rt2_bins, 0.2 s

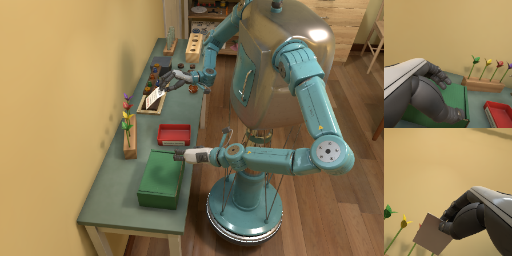R 443 -92 230, 84 24 -48, 50 -1 87, 0, tips 15 40 123, 21 51 125, 4 52 125. L 387 238 175, 20 -80 -57, -98 -21 -6, 56, tips 15 -11 125, 21 -82 125, 4 -82 125. Base. Camera 485 988 962, -11 -74 -67, -99 16 0

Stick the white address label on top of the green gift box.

0 127 151 123 127 133 130 255 128 128 128 128 128 128 128 128 128 128 128 128 128 128 128 108 128 128 128 128 128 128 128 128 128 128 128 128
